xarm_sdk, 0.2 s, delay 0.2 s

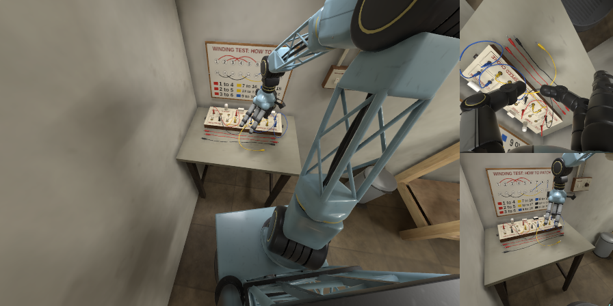R 632 -54 215, 0 0 -100, -55 83 -1, 25, tips 0 -31 165, 30 113 167, 0 17 159, -30 123 158. Base. Camera 13 195 786, 58 -7 -81, -12 -99 0
arm.set_servo_cartesian([632.3, -53.6, 215.0, -179.7, 0.0, -146.3])
arm.set_gripper_position(137)
arm.move_thumb(0.0, -31.2, 164.7)
arm.move_index(30.3, 112.8, 166.8)
arm.move_middle(0.0, 16.6, 158.7)
arm.move_ring(-30.3, 123.3, 158.3)
base.move(0.0, 0.0, 0.0)

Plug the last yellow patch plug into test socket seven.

arm.set_servo_cartesian([618.6, -58.4, 186.1, -180.7, -0.1, -177.3])
arm.set_gripper_position(154)
arm.move_thumb(0.0, -28.6, 158.4)
arm.move_index(30.3, 124.3, 156.4)
arm.move_middle(0.0, 21.0, 160.6)
arm.move_ring(-30.3, 123.8, 156.9)
